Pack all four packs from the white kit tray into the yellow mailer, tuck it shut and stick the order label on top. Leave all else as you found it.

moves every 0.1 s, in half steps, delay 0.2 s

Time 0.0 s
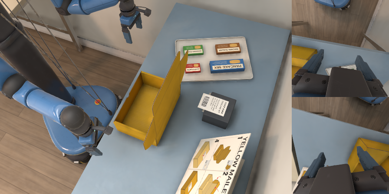C561 R431741334512599500500500600094e358699376 L462741465505600492544505590094e386708489

hold
R495494496495482503500 L525508503497498492500
R491486489487452506500 L564522507493494478500
R492482486483434506500 L587528511491490470500
R489480486484430508500 L596530511490490469497
R486480485483430511500 L599530511490490469500
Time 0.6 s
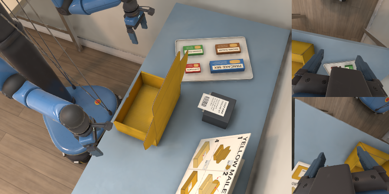C561 R430738332510599495469508595094e358698376 L474745467518598489540503591094e387708489

R488478484483430511500 L597528512492490468500
R489478486484430512500 L597526512490490466500
R489478486484430512500 L596526513490490466500
R489478483484430512500 L596526513490490466500
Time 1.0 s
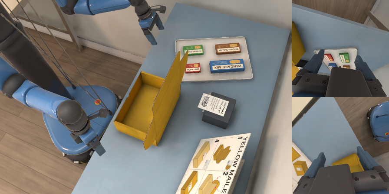C561 R427734329506599487424513564094e358699376 L496752469541590484534501594091e392707489

R489478483484430512500 L593522513492490468500
R490478485484430512500 L567516510494492475500
R490480485482432513500 L529506505
R490480485482432513500
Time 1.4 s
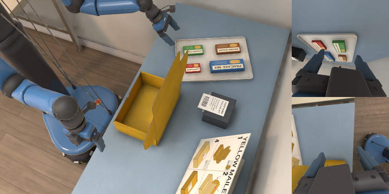C561 R425729325507597478401510514094e357699377 L514757472561578482528500596091e399706489

R489478486481430512500
R490476485481430512500
R492478486481432514500
R493478485482432516500
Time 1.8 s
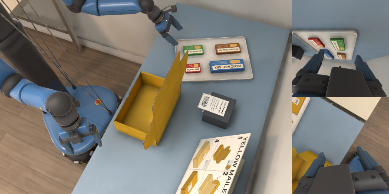C561 R423725322511595470406501467094e355700378 L515757472562577482527500596091e399705489

R494478487482432516500
R494478487481432514500
R492478486479432515500
R490478487480432517500
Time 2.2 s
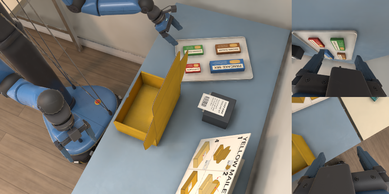C561 R422719319519591464441481422094e351702379 L515757472562577482527500596091e399706489

R494476490482432516500
R494476490480432517500
R494478490480432517500
R494480490480432517500
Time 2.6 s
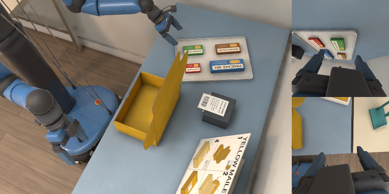C561 R420714316527588462491463407094e348703379 L515757472562577482527500596091e399706489

R494480490477432517500
R492480491476432515500
R492478491476434515500
R495484492481452512500
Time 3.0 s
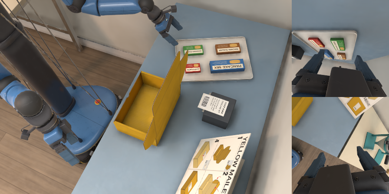C561 R418709314536586464542451424094e346703378 L515757472562577482527500596091e399706489

R498492497492478505500
hold
hold
R500500500
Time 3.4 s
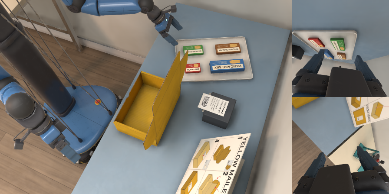C561 R418707313539585465560448440094e346703377 L515757472562577482527500596091e399706489

B501500500
B505500501
B509501502
B514502503
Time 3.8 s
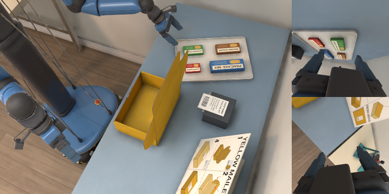C561 R418707313539585465560448439094e347703377 L515756472562577482527500596091e400706489

B518502504
B522502505
B525503505
B528503506
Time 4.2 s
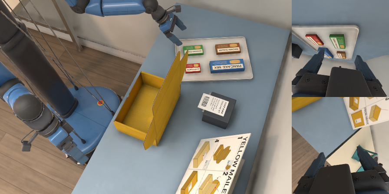C561 R426707311540585466561448440094e352703375 L521757471562577483526500596091e404706487

B530503507
B532503507
B534504507
B535504507
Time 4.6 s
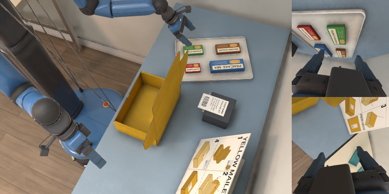C561 R442707307540585467562448441094e368703369 L534757469562577484524500597091e418706483

B536503507
B535503508
B534504508
B532504507
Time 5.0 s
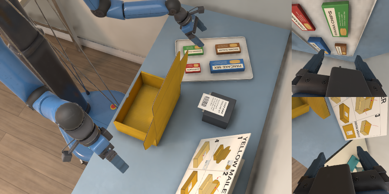C561 R458707304541585467563448442094e381703365 L547757468563577486522500597091e429706479

B529503506
B527502506
B524502505
B520502504
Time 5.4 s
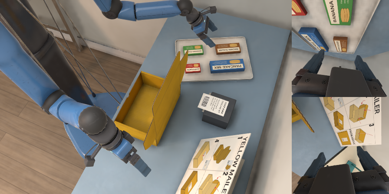C561 R476708301542585468564448444094e399703359 L561757467563577487520500598091e444706475

B516502503
B513501503
B508501502
hold
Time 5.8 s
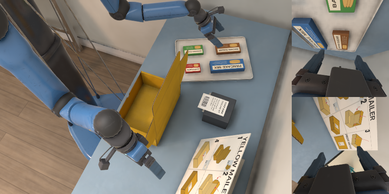C561 R485708299542585469565448445094e407703357 L568757466563577488519500598091e450706473

hold
hold
hold
hold
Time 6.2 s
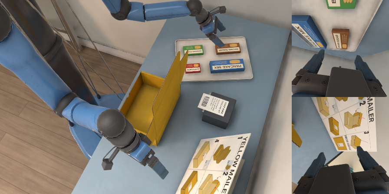C561 R485707299542585469565448445094e408703357 L568757466563577488519500598091e451706473

hold
L519524497
L533544494
L537548493
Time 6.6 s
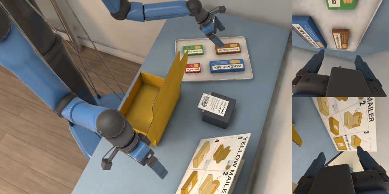C561 R485707299542585469565448445094e408703357 L568757466563577488519500598091e451706473

L535548493
L529544494
L522538495
L516534496
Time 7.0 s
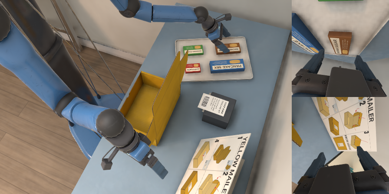C561 R485707299542585469565448445094e408703357 L577770464563577488519500598091e464701473

L514530497
L508518498
L502506499
hold
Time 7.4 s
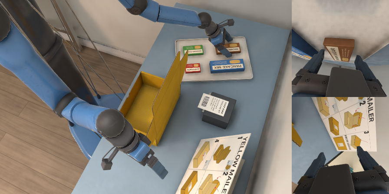C561 R485707299542585469565448445094e408703357 L580776464563577488519500598091e469699472

L498498501500500500460
L498498501500500500460
L500500500500500500460
L500500500
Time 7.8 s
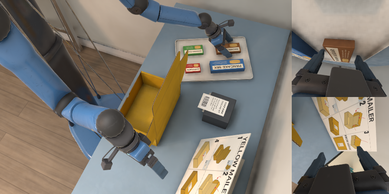C561 R485707299542585469565448445094e408703357 L580776464563577488519500598091e470698472

L500500500500500500465
hold
hold
hold
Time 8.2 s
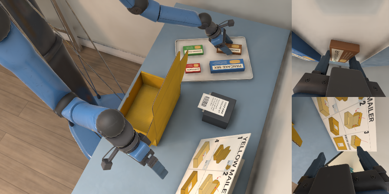C561 R485707299542585469565448445094e408703357 L580776464563577488519500598055e470698472

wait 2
L485468492502504499500
L465436484504510498500
L439434473504518498500
L417450464505526497500
L405460459506528499500
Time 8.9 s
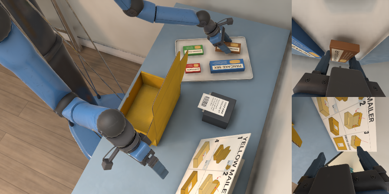C561 R485708299542585469565448445094e408703357 L575768461563577486524498597055e458703472

L402466458504528500500
L403468460504530500500
L404468461504530500500
L403466460503530501500
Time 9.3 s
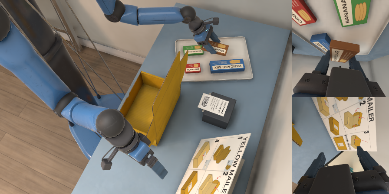C561 R485707299542585469565448445094e408703357 L557760454560577478541494591055e442707472

L401466460501530502500
L400466461501530502500
L399468460501532502500
L399472452499534503500
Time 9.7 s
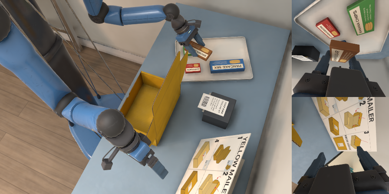C561 R485707299542585469565448445094e408703357 L532752444552578466562492578055e420708474

L403476446498538505500
L409482436498542505500
L417486425497546504500
L427492418497548504500
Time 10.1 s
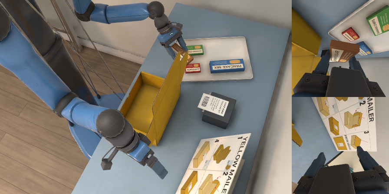C561 R485707299542585469565448445094e408703357 L513747435542579456579493562055e410707477

L439496415497548504500
L447498410497548504500
L453500407497550504500
L455502406496550505500
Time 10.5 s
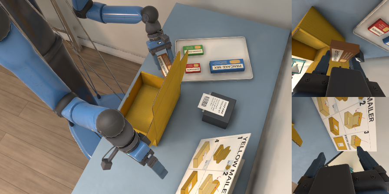C561 R485707299542585469565448445094e408703357 L495745415519580443596496527055e412707480

L456500405496548505500
L454500405495548503500
L452502406495548503500
L453508407496546505500
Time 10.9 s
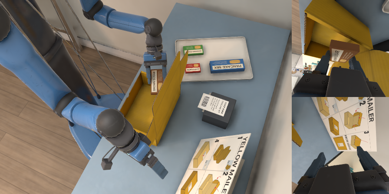C561 R485707299542585469565448445094e408703357 L485745395495579439600498490055e425708476

L456516417497542504500
L475510450496524502500
L491502482498508501500
hold
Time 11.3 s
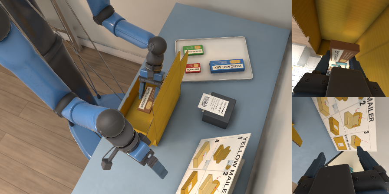C561 R485707299542585469565448445094e408703357 L476748376474577442591500459055e434708467

hold
hold
hold
L502532499
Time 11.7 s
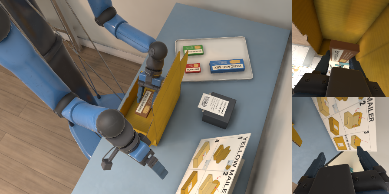C561 R485707299542585469565448445094e408703357 L475748376473577442591500458055e435708466

L499566498
L500576500
L500574500
L498568501
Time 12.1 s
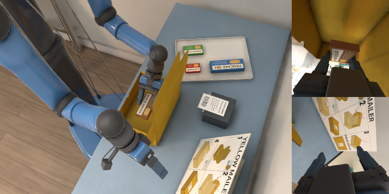C561 R485708299542585469565448445094e408703357 L475758375473577442591500458055e435708466

L498562501
L500550500
L500534500500500500519
L498518501
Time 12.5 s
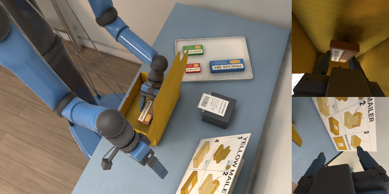C561 R485707299542585469565448445094e408703357 L475773375473577442591500458055e437708464

hold
L501498502
hold
hold
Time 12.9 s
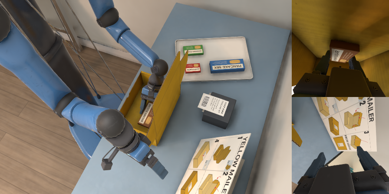C561 R485707299542585469565448445094e408703357 L475776375473577442591500458055e437708464

hold
hold
L503458501495504489500
L507414505490508476500
L511402512488512463500
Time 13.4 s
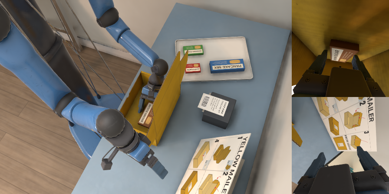C561 R485708299542585469565448445094e408703357 L475775376473577442591499458074e436708465

L517406520486514455500
L524414530488512450500
L531424543492510448503
L541438562499508449500
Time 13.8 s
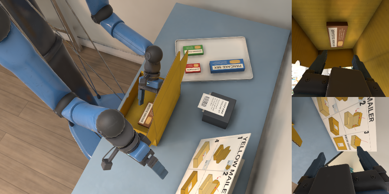C561 R485707299542585469565448445094e408703357 L479754379491576436582469451074e427708475

L547454579505502453505
L549472592510498459500
L550486598516494465500
L550498598519492472500
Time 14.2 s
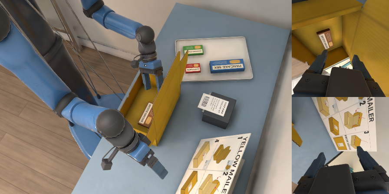C561 R485707299542585469565448445094e408703357 L487742394516576437563443448079e416707483

L551508600523490475500
L553518599527490477500
L554524598528492479504
L562526592530496480500
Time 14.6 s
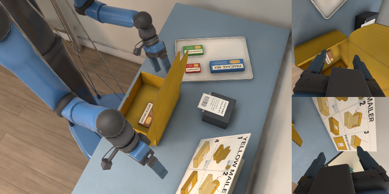C561 R485707299542585469565448445094e408703357 L497741413534578448554439443079e409706484

L573526582533498481506
L589522565535502480500
L598520547535508480500
L602518529534514483500
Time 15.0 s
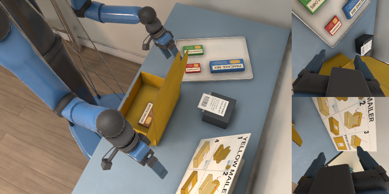C561 R485707299542585469565448445094e408703357 L513747434548582469546446430085e411707479

L607516515534516483500
L608514506535518485500
L606514497537522488500
L604514492537524490500
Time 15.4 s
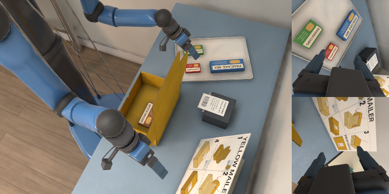C561 R485707299542585469565448445094e408703357 L535751440557581484531461414085e429708473

L602516489538526492500
L597518487540528495500
L585518486537526497500
L551510490522516500500
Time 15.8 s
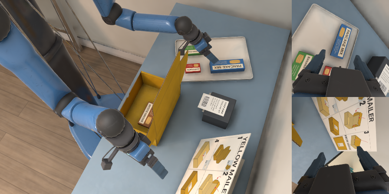C561 R485707299542585469565448445094e408703357 L558755438560580496512486402085e450706466

hold
hold
hold
hold
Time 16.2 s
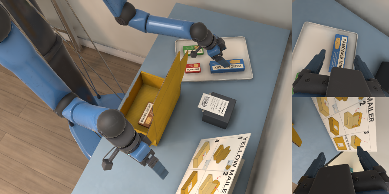C561 R485708299542585469565448445094e408703357 L567757437560580501502500400085e457703463

hold
L518524500500506496504
L531546500501512493500
L534550501501514493500
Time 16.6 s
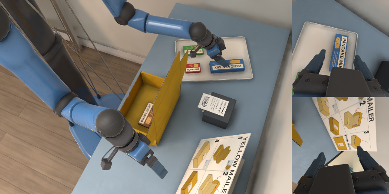C561 R485707299542585469565448445094e408703357 L567757437560580500501500400085e458703463

L531548500499512494500
L525542501498508496500
L520538499499504498500
L517534498
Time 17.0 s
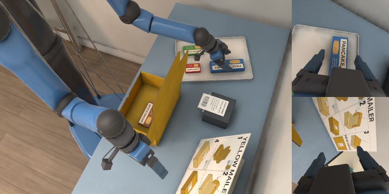C561 R485707299542585469565448445094e408703357 L575769437564577495492500400089e465700462

L515530499
L509518500
hold
hold
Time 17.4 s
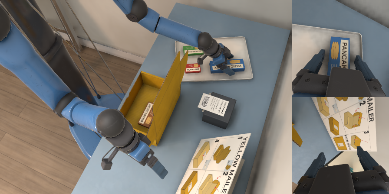C561 R485707299542585469565448445094e408703357 L578776436564577494491500400089e471696460

L498498501500500500460
L498498501500500500460
L498498501500500500460
L500500500500500500464
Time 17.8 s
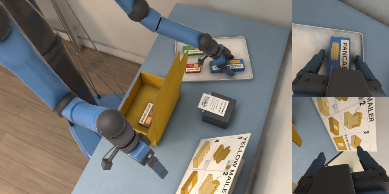C561 R485707299542585469565448445094e408703357 L578776437564577494491500400089e471697460

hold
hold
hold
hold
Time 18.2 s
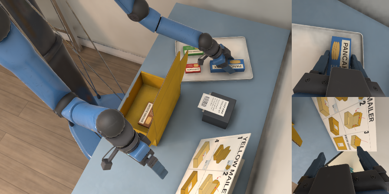C561 R485707299542585469565448445094e408703357 L578776437564576494491500400061e471697460

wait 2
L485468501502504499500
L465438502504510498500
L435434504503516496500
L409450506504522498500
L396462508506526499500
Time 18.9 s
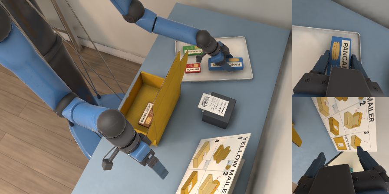C561 R485708299542585469565448445094e408703357 L573767437564576492486501401062e458703464

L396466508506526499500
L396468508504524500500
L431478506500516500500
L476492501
